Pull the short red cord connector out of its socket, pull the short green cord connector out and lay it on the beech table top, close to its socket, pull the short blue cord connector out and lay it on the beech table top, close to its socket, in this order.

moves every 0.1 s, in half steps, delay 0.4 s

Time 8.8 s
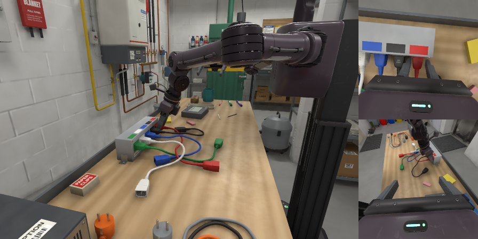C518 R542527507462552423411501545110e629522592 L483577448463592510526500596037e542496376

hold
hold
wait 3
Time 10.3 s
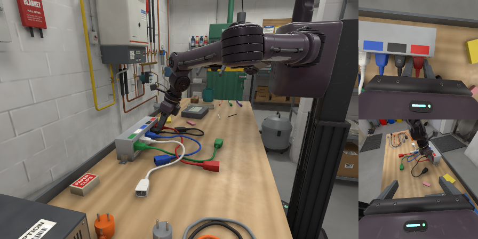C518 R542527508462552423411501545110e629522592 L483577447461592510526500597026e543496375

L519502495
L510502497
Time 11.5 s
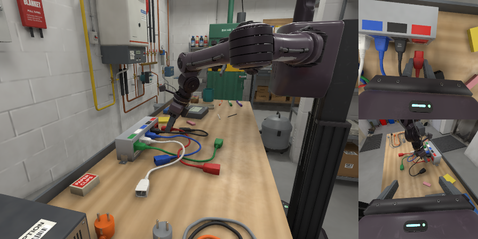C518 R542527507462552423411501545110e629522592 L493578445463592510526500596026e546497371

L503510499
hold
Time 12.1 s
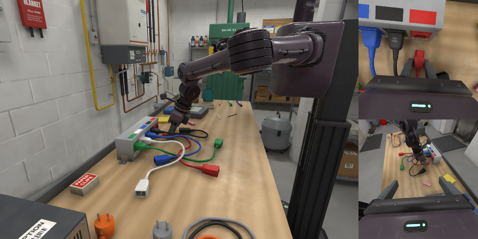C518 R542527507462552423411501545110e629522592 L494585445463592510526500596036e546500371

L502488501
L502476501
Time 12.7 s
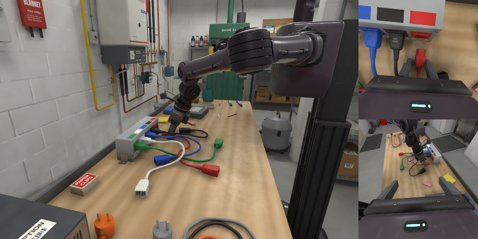C518 R542527507462552423411501545110e629522592 L493584445463592510526500596036e546500371

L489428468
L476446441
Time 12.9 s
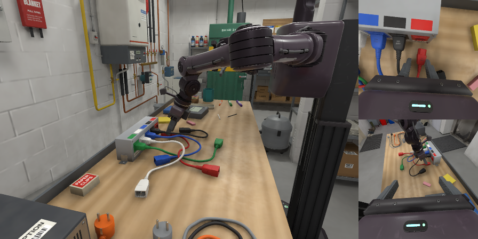C518 R542527507462552423411501545110e629522592 L493578445463592510526500596036e546498371

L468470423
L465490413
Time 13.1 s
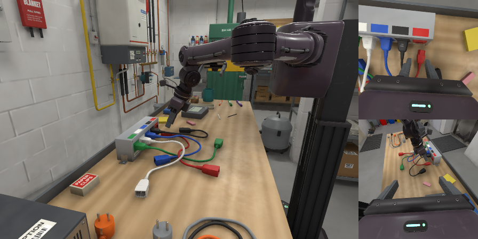C518 R542527507462552423411501545110e629522592 L493570445463592510526500596036e547496370

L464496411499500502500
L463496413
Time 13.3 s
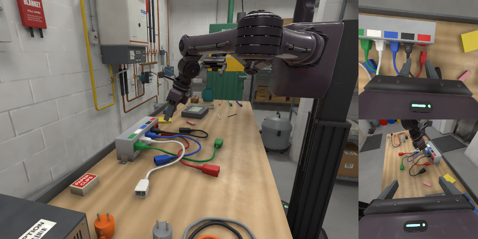C518 R542527508462551423411501545110e629523592 L491562440463592510526500596036e549492368

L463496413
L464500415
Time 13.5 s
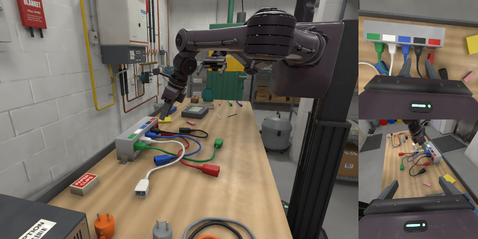C518 R542527507462551423411501545110e629523592 L488560431463592510526500596036e552492364

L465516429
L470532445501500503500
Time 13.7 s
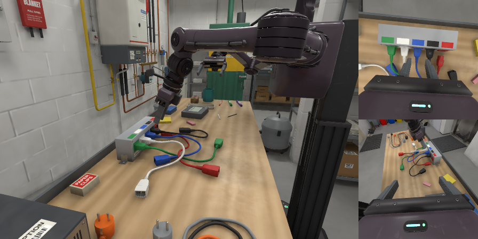C518 R542527507462552423411501545110e629523592 L484560424463592510526500596036e557493360

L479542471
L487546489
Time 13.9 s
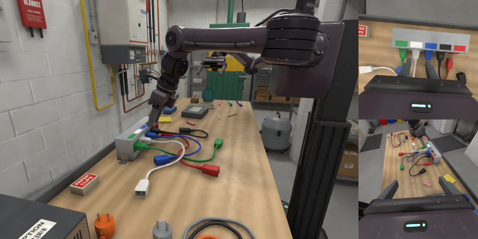C518 R542527507462552423411501545110e629523592 L480560414462592510526500596036e560494357

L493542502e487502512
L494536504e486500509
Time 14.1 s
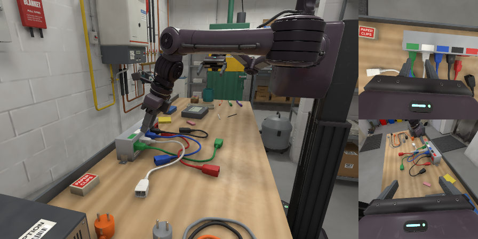C518 R542527507462552423411501545110e629523592 L475562404462592510527500596036e562495355

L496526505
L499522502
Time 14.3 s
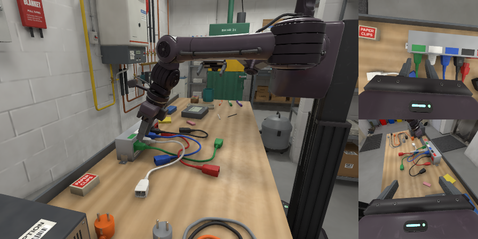C518 R542527507462552423411501545110e628523592 L473567402462592511527500596036e562496355

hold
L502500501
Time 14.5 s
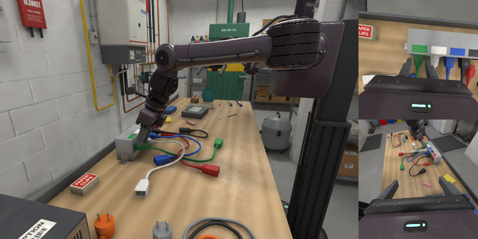C518 R542527507462552423411501545110e628523592 L472572402462592511527500596036e561497356

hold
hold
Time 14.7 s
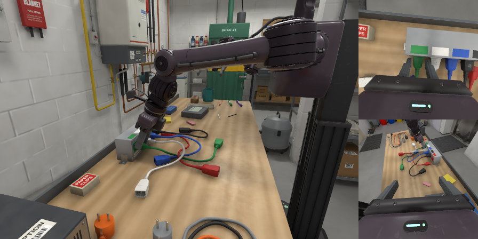C518 R542527507462552423411501545110e629522592 L471575402462592511527500596036e560497356

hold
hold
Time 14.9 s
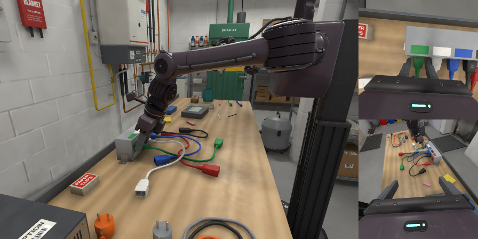C518 R542527507462552423411501545110e629522592 L471576402461592511526500596036e560497357

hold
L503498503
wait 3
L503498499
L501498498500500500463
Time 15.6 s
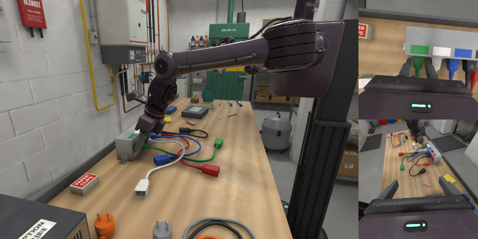C518 R542527507462552423411501545110e629522592 L471576402461592511526500596036e560497357

hold
hold
hold
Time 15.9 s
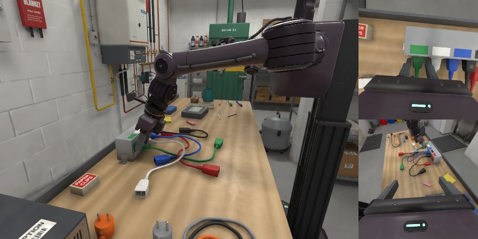C518 R542527507462552423411501545110e629522592 L471576402461592511526500596036e560497357

hold
hold
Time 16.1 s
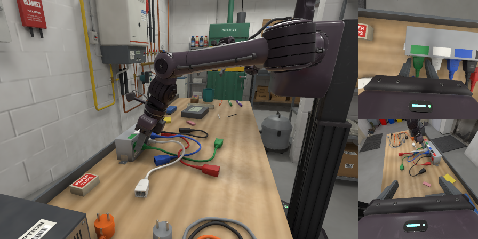C518 R542527507462552423411501545110e629522592 L471576402461592511526500596036e560497357

hold
L506498500
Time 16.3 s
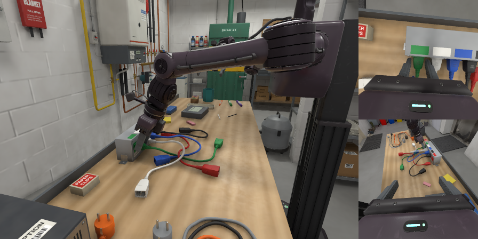C518 R542527507462552423411501545110e629522592 L471576402462592511526500596036e560497357

L509498499
L516498498
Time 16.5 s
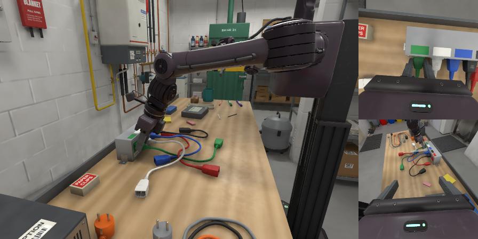C518 R542527507462552423411501545110e629522592 L471576402461592511526500596026e560497357

L520498497
L527498496
L534498494
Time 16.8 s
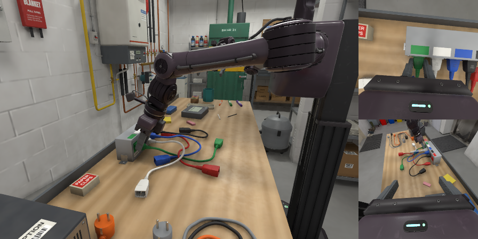C518 R542527507462552423411501545110e629522592 L471576402461592511526500596026e560497357

L537498493
L534498494
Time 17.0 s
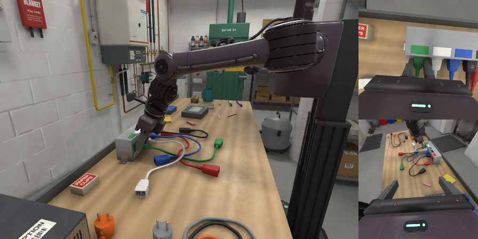C518 R542527507462552423411501545110e629522592 L471576402460591511526500596026e561497356

L521498495
L509500499
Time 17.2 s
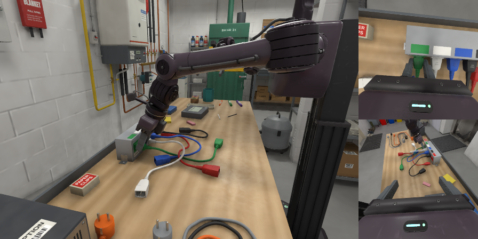C518 R541527507462552423411501545110e629522593 L471576402460591511526500597026e562497355

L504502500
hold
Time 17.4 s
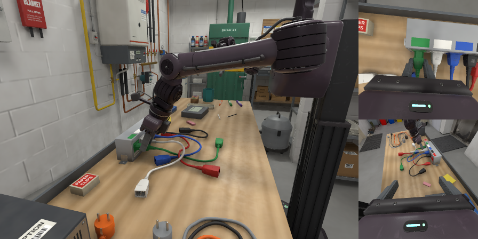C518 R542527507462552423411500545110e629522593 L476576401461591511526500596026e564498354

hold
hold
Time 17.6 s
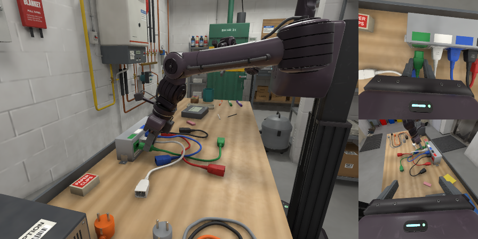C518 R543527507462552423411500545110e629522592 L477576400461592511526500596026e565498353

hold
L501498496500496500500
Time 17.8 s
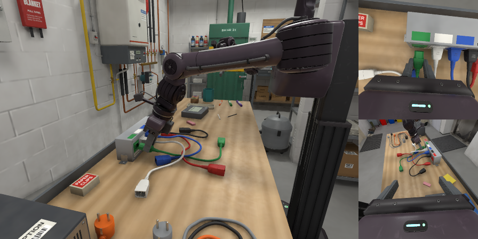C518 R542527507462552423411501545110e629522592 L477577400462592511526500596026e565498353

L497498490500492500500
L495498481500486500500
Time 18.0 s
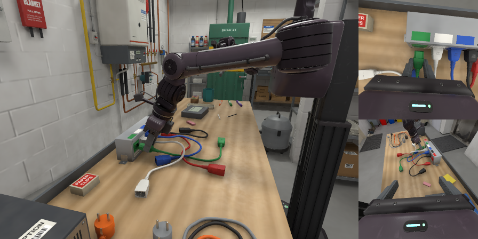C518 R542527507462552423411501545110e629522592 L477576400462592511526500596026e566498353

L492500471500480500500
L488500459499474502500
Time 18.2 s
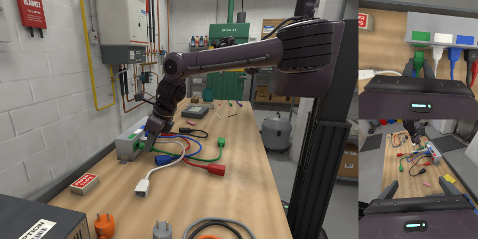C518 R542527507462552423411501545110e629522592 L477576400462592510526500597026e566498353

L485500451499470502500
L484504453499470502500
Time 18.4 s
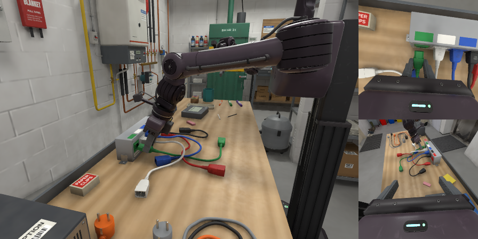C518 R542527507462552423411501545110e629522592 L477576399462592510524500597026e565498353

L487512461500474500500
L492526476500484500500
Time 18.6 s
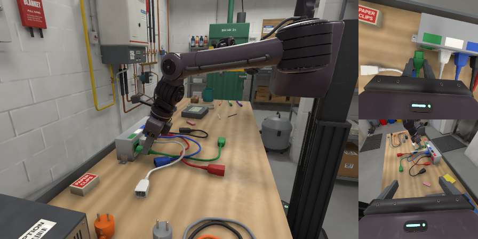C518 R542527507462552423411501545110e629522592 L476577395461592506514500599026e565498353

L498534489497494501500
L501528496
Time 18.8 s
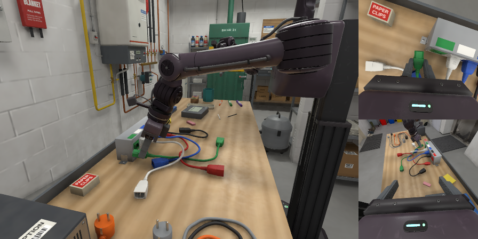C518 R542527507462552423411501545110e629522592 L474577389460592501502500600026e565498353

L503520499499500502511
L502512501
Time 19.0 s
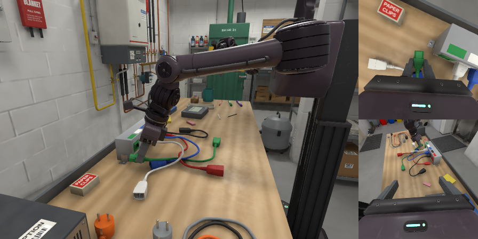C518 R542527507462552423411501545110e629522592 L472579385461592498493499600026e565498354

L502506501500500500500
hold
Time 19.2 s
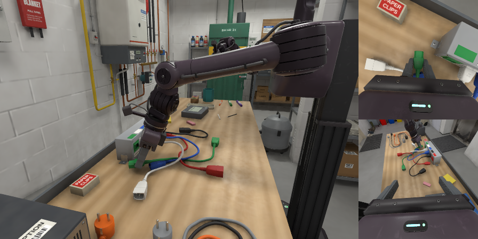C518 R542527507462552423411501545110e629522592 L472583385461592497492500600026e564499354

hold
hold
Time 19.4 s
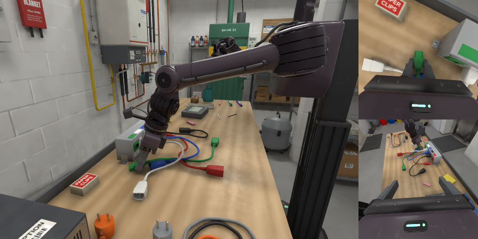C518 R542527507462552423411501545110e629522592 L472584384460592497492500600025e564499354

hold
hold
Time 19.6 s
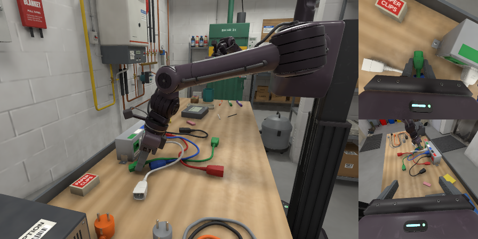C518 R542527507462552423411500545110e629522592 L472585384460592497491500600026e563499354

L504496501
hold
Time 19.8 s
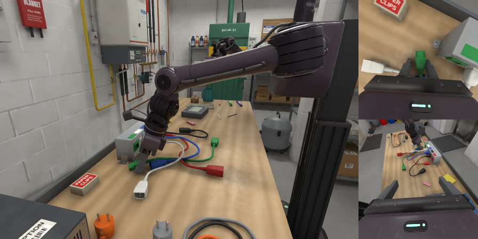C518 R542527507462552423411501545110e629522592 L472586384460592496491500600037e563500354

hold
hold
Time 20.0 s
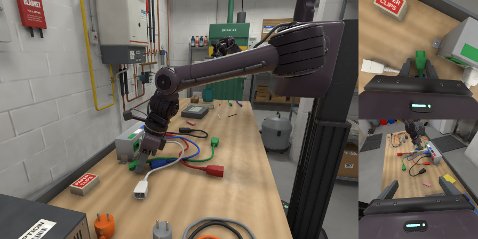C518 R542527507462552423411501545110e629522592 L472585384460592497492500600037e563500354

hold
hold
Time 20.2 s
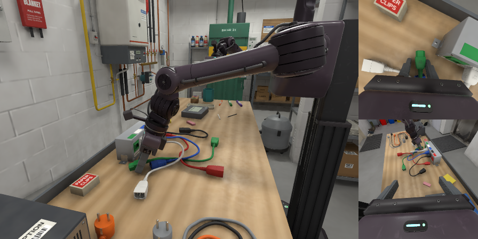C518 R542527507462552423411501545110e629522592 L472585385460592497492500600037e563500354

L502496501
L502488501
L502474501
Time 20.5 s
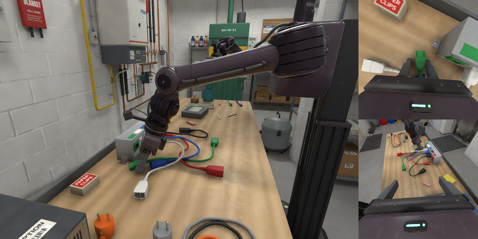C518 R542527507462552423411501545110e629522592 L472585384460592497492500600037e563500354

L504452501
L504432501
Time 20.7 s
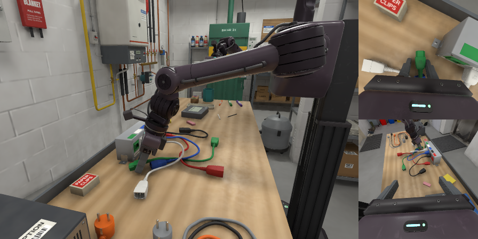C518 R542527507462552423411501545110e629522592 L472585385460592497492500600037e563500354

L505418504
L504414512500502500500
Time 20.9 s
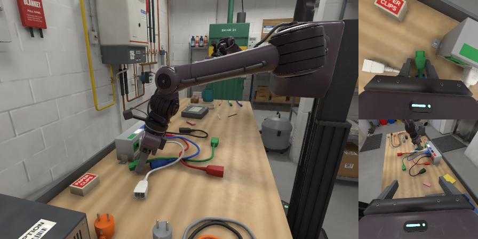C518 R542527507462552423411501545110e629522592 L472585384460592497492500600037e563499354

L510430540500510500500
L516450570501518498500e482484514
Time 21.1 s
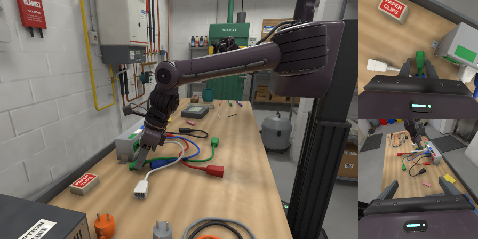C518 R542527507462552423411501545110e629522592 L472580384460592497492500600037e564499354

L519472589499522497500e472482521
L520488598498524499500
